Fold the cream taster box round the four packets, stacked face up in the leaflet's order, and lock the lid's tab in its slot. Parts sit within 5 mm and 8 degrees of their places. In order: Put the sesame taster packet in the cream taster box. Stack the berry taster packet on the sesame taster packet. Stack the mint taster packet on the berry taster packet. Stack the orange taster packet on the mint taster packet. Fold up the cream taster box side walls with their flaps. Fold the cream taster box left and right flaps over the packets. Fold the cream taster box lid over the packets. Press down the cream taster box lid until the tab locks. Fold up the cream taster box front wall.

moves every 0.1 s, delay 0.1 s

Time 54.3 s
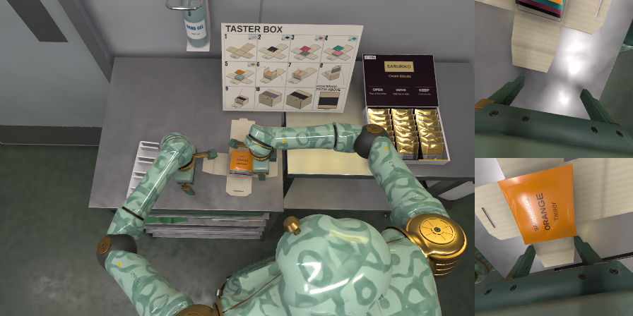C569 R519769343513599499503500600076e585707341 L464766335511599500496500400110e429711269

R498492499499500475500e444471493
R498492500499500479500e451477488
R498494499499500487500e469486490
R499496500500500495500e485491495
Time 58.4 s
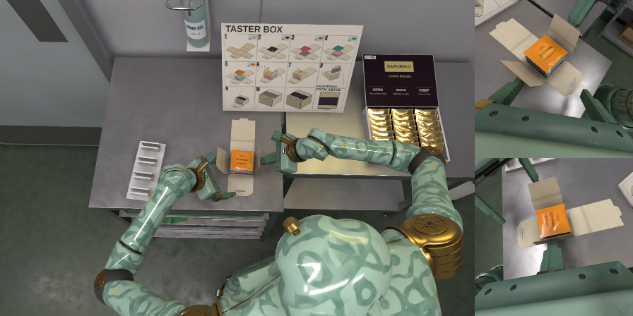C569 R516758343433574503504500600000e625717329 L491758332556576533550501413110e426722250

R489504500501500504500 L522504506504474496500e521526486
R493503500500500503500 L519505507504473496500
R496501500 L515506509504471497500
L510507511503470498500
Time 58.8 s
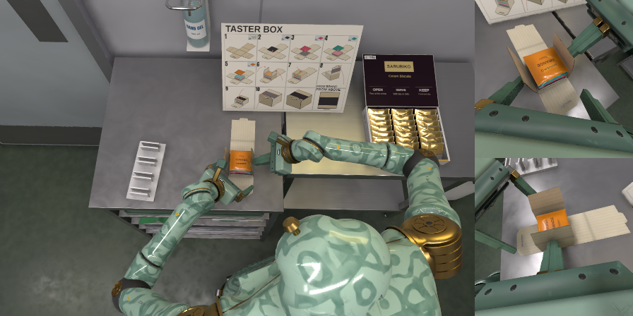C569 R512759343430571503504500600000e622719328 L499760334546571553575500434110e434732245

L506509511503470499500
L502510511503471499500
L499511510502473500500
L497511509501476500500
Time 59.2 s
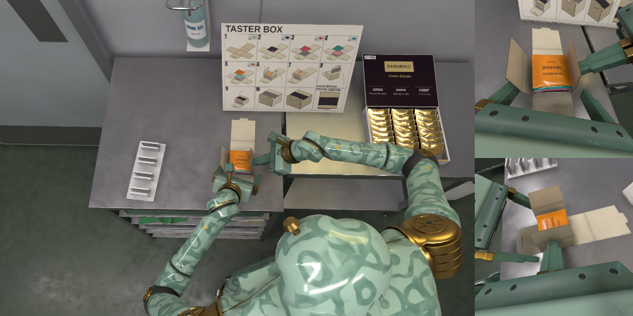C569 R511759343429571503504500600000e622720328 L502764339519567572597499475110e451744241

L497510506500484501500
L498509503500491501500
hold
L500503500500499500493
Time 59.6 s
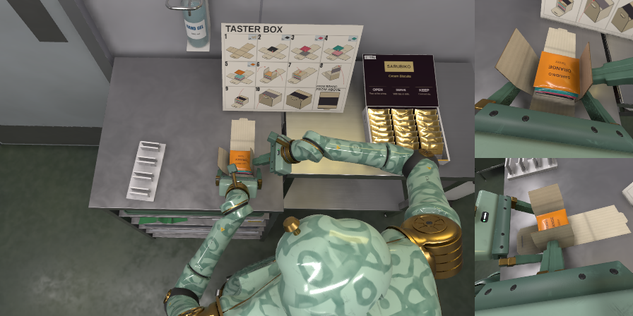C569 R511759343429571503504500600000e622720328 L501768341504567574600499496110e463749240

hold
hold
hold
L500502500499500501490
hold
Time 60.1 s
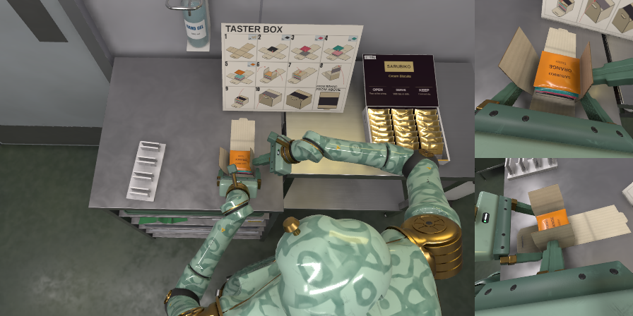C569 R511760343429571503504500600000e622720328 L501768341504566575600499496104e464749239

L499502500500500501490
L499502500500500500490
L499502500500500501492
L499502500
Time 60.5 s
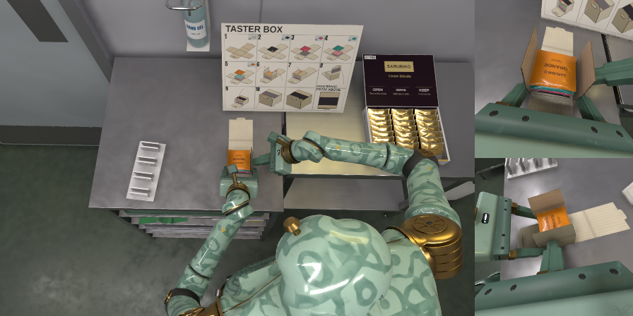C569 R512760343429571503504500600000e622720328 L501768341504566575600499496084e464749239

hold
hold
R501493501500496496500
R502486502501491491500 L499502500499500501506
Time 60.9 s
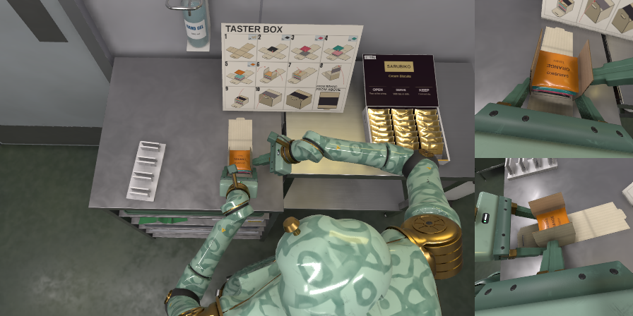C569 R512759343430571503504500600000e622720328 L501768341503566575600499496082e464749239

R500479504503484485500
R498477504505477481510
R494478505507470479509
R491482504509464478538
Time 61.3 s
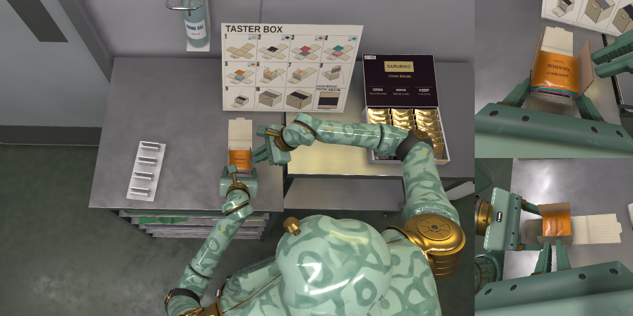C569 R511751344448585491478496597010e615709338 L501768341503566575600499496082e464749239

R490485504510461479500
R489487504510461481540
R489491502513461485540
R488495501517461489540
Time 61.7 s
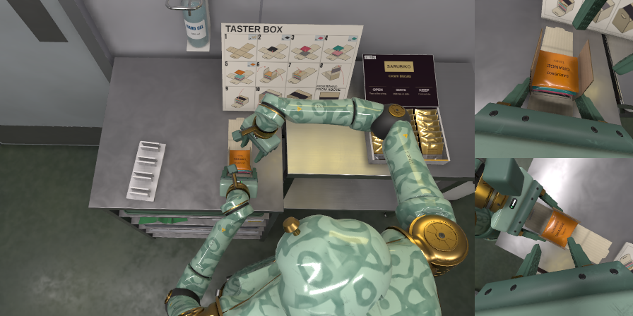C569 R508746346477596485434496575053e593692347 L501768341503566575600499496082e464749239

R487499500519460492516
R487501500518461492500
R488505499516466492500
R490509499513473492500
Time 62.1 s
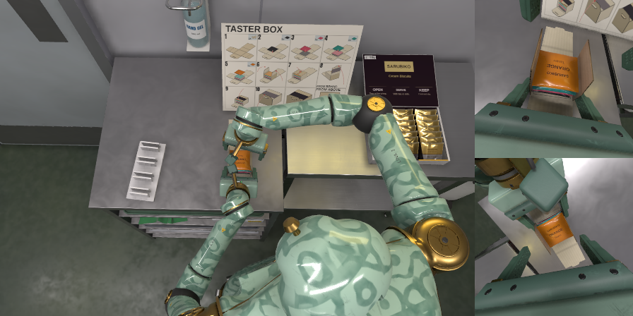C569 R502746346496600505402495520098e578681347 L501768341503566575600499496082e464749239

R494515500508484495500
R498517500503494498500
R500513500
R500506500500500501460
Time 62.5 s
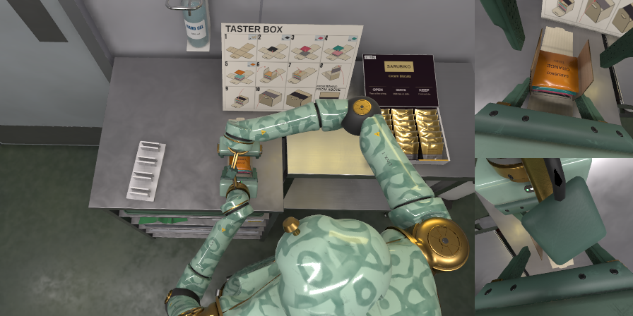C569 R500752346500599514400500499098e571679345 L501768341503566575600499496082e464749239

R500501500500500501460
R500499500500500500460
hold
hold
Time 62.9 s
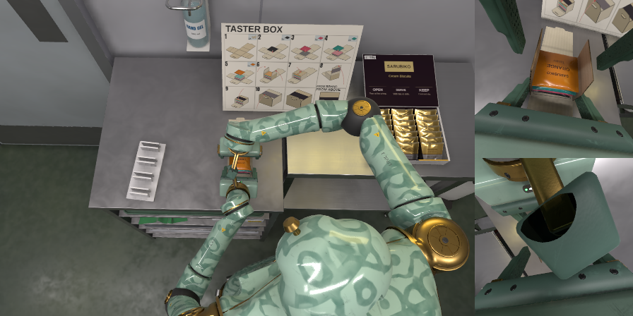C569 R500753346500599514400500499098e571681345 L501768341503566575600499496082e464749239

R500500500500500500460
R500500500500500500490
R500500500500500500490
R501500500500500500490
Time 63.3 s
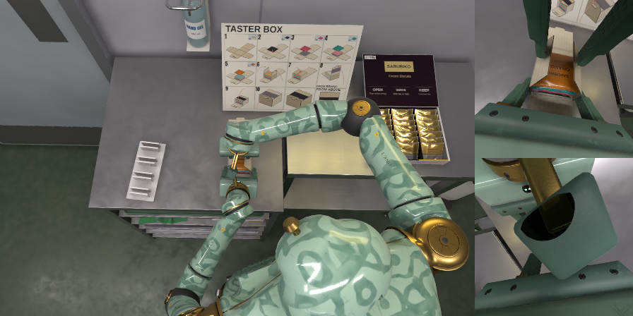C569 R500753346500599514400500499043e571680345 L501768341503566575600499496082e464749239

R501500500500500500490
R500500500500500500494
hold
hold
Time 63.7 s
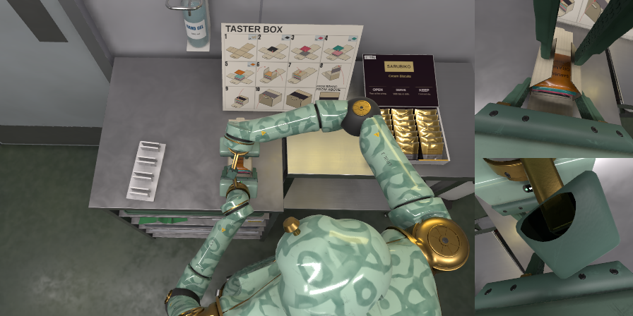C569 R500753346500599514400500499027e571680345 L501768341503566575600499496082e464749239

hold
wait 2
R500503499
R500507499
R500511500
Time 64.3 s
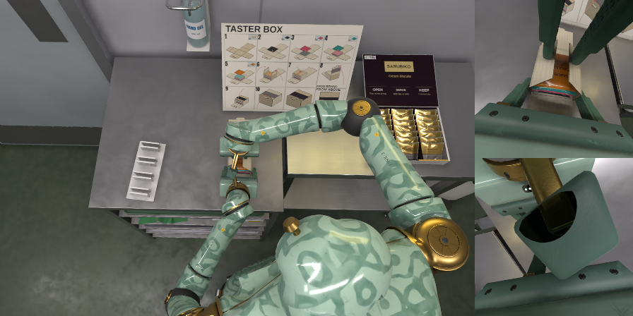C569 R500753346500599514400500499027e571681345 L501768341503566575600499496082e464749239

R500513500500500500504
R500512500
R500509500500500500509
hold
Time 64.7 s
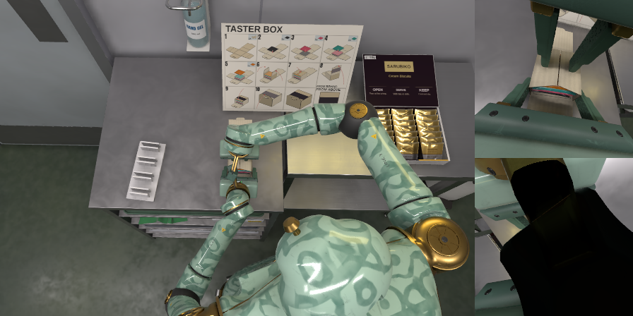C569 R500758346500599514400500499030e570684344 L501768341503566575600499496082e464749239

R500502500500500500512
R500497501
R501491504500500500506
R500481511499500500500
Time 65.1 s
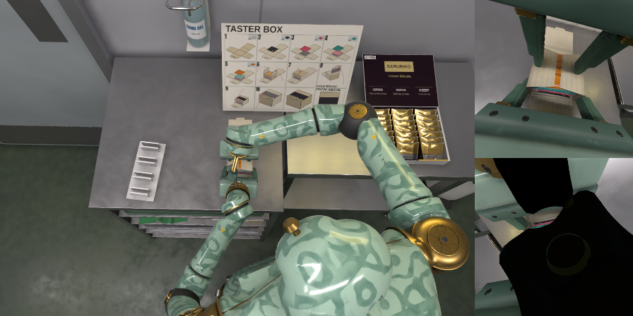C569 R500758346500599514400500499051e570684344 L501768341503566575600499496083e464749239

R500476518498500500500
R500484529496500500500
R501498537495500500513
R500516534494500500500
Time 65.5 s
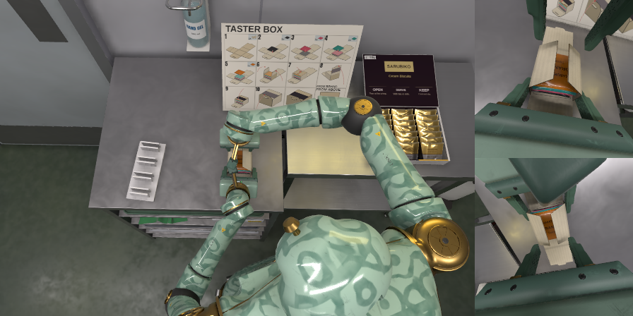C569 R500751351500599512400500499056e571679345 L501768341503566575600499496082e464749239

R500527526493500501531
R500529517494500501500
R500522511496500500500
R500513506
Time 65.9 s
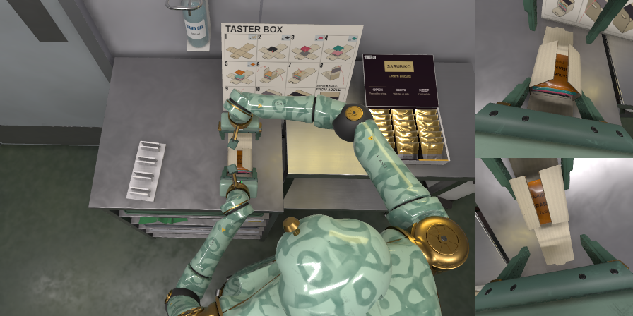C569 R500759365500600501400500499100e568686343 L501768341503566575600499496082e464749239

hold
hold
hold
R500506500
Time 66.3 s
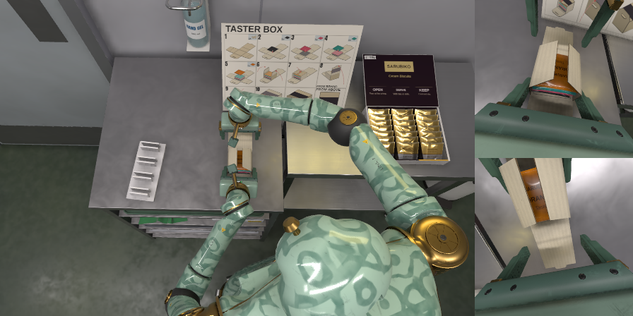C569 R500762366500600500400500499100e566688342 L501768341503566575600499496082e464749239

R500512500
R501518500
R501518500501500501497
R501514500
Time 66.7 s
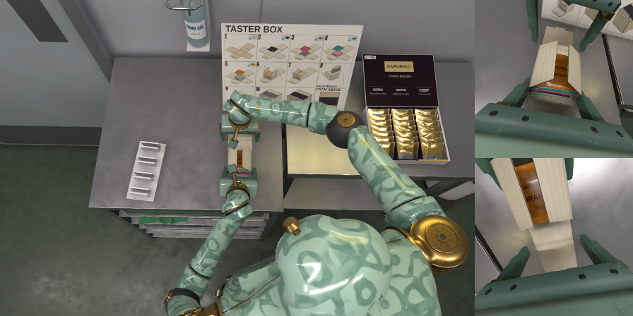C569 R500766366500600500400500499100e565691341 L501768341503566575600499496082e464749239

R500508501
R500504500
hold
R500504500500499500495
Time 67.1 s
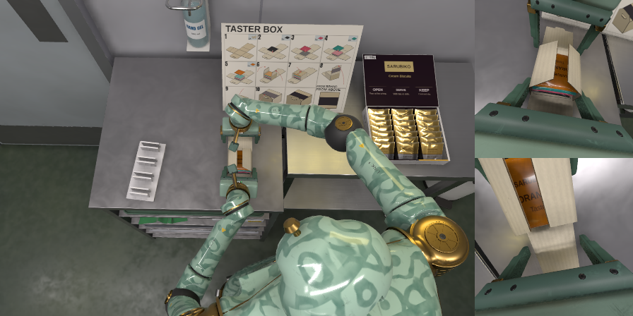C569 R500770366500600501400500499097e565693340 L501768341503566575600499496082e464749240

hold
hold
R500504500500500500500
R500504500500500500495
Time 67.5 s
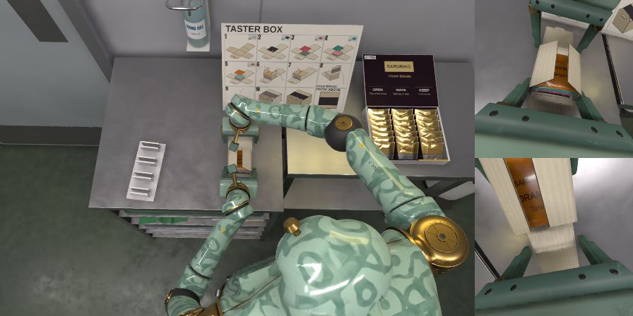C569 R500770366500600500400500499092e564693340 L501768341503566575600499496082e464749239

hold
hold
hold
R500504500500500500490
hold
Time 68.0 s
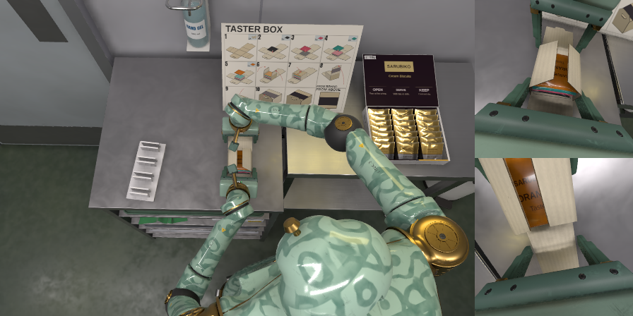C569 R500770367500600500400500499081e564693340 L501768341503566575600499496082e464749239

hold
hold
R500504499500500500496
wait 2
R500502499
R500499499
R500494498502500500500
R500489497504500500500
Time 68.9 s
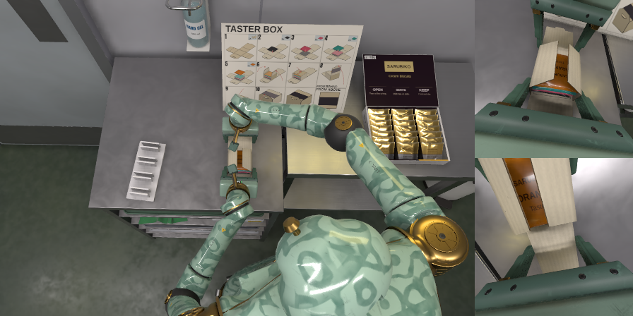C569 R500770367500600500400500499081e565693340 L501768341503566575600499496082e464749239

R500485495506500500500
R499484493507500500500
R499483489508500500500
R500483487509500500500
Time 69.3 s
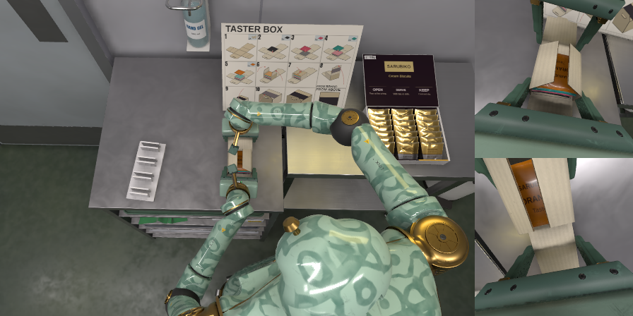C569 R500766366499600508400500499081e568689342 L501768341503567575600500496082e464749239

R500484485509500500500
R500487484508500499500
R500490484506500499500
R500493485505500499500
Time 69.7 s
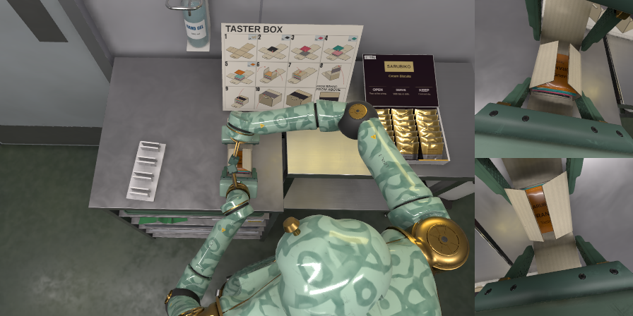C569 R500759360499597523400499498081e571683344 L501768341503567575600500496082e464749239

R500495490503500500500
R500498495501500500519 L500502500
hold
R500499499
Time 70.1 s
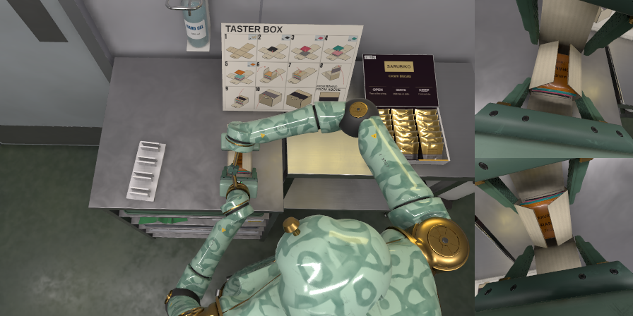C569 R500757356499596528400499499085e570681344 L501768341503566575600500496082e464749239

hold
hold
hold
R502496504498500504500
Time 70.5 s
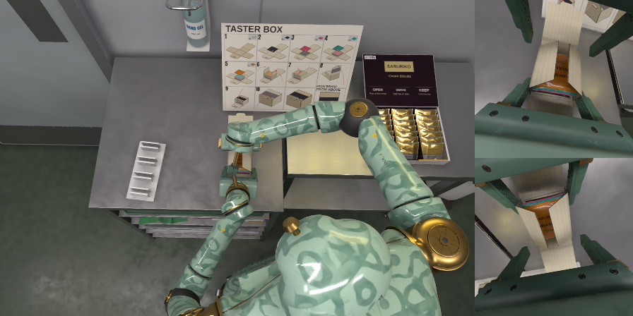C569 R500757355499596528400500498100e570681344 L501768341503567575600499496082e464749239

R504491508496500509460
R508487514494499515460
R513486518492498521460
R521490521493498525460
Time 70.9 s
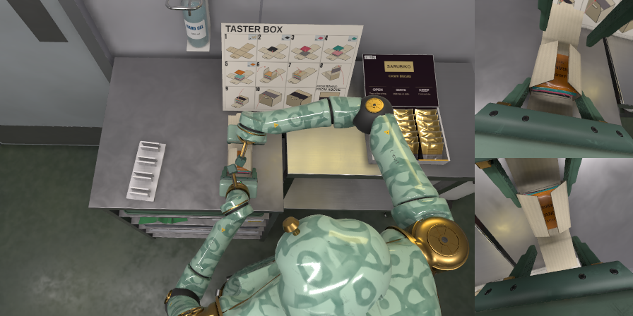C569 R502753360484596521401484498060e579682347 L501768341503567575600499496082e464749239

R527495522496499526460
R529501521498499525460
R527506521498499524464
R521515520498498522500
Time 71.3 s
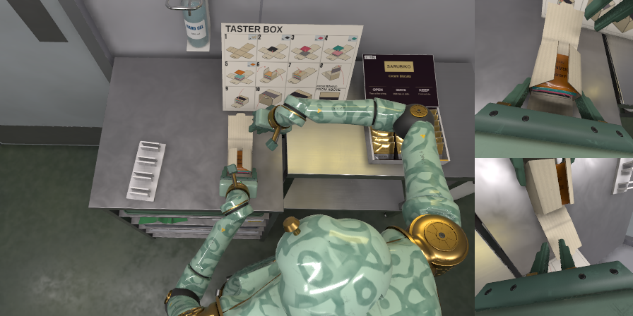C569 R512751369451586514413451499005e607691346 L501768341503567575600499496082e464749239

R514523519499499519500
R506528517500500514500
R499528514500500510500
R489523509
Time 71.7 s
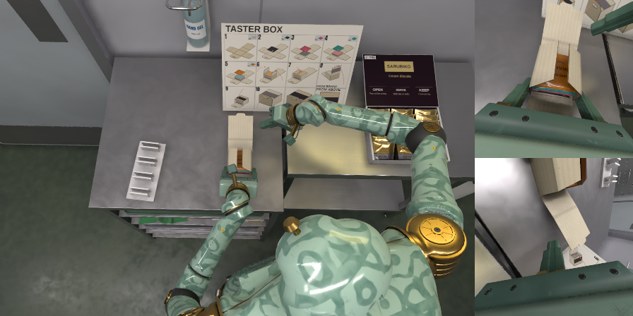C569 R517759375433573512426433499000e619702340 L501768341503567575600499496082e464749239

R482515505500500502500
R479502501
R483491498
R490480493
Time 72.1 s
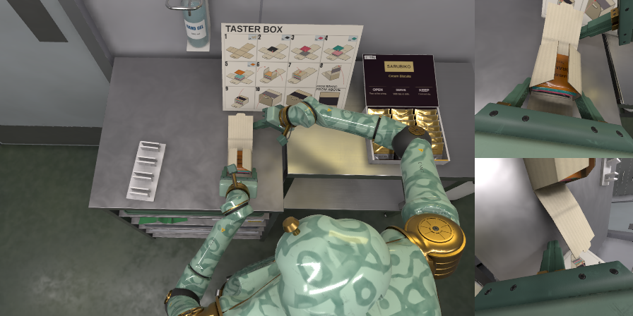C569 R510765378429570512430429499000e613707339 L501768341503567575600499496082e464749239

R496474488e507485505
R499473481e511484503
R500476476
R500481472
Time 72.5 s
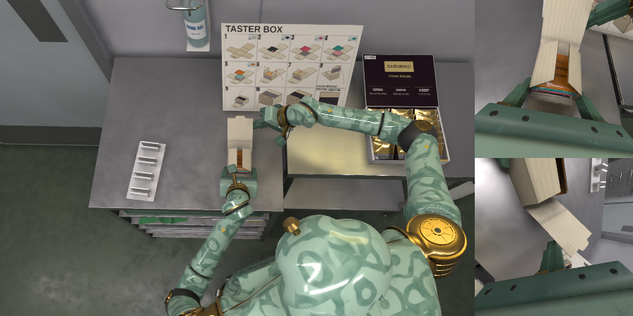C569 R509756373430570512429429499000e614702341 L501768341503567575600499497082e464749239

R500485470
R499489471
R498493473
R497497476499498500500
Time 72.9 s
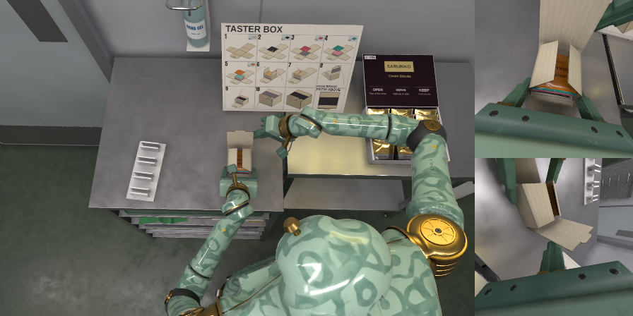C569 R509749362430570512429429499000e619700340 L501768341503566575600500496082e464749239

R494500478498497500500
R490505481496497500500
R488507484496497500500
R488508487496496500500
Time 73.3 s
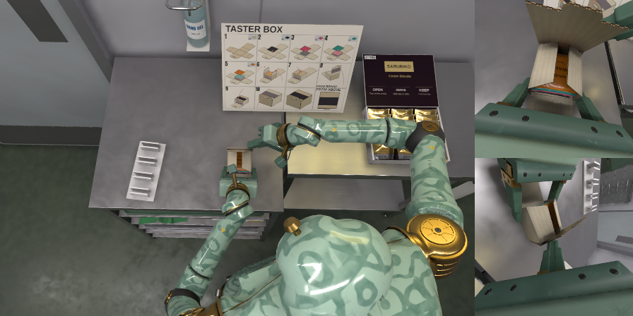C569 R507749353429570509429429499000e618701340 L500768341503567575600500497082e464749239

R489507492497497500500
R495504496
hold
R500500500
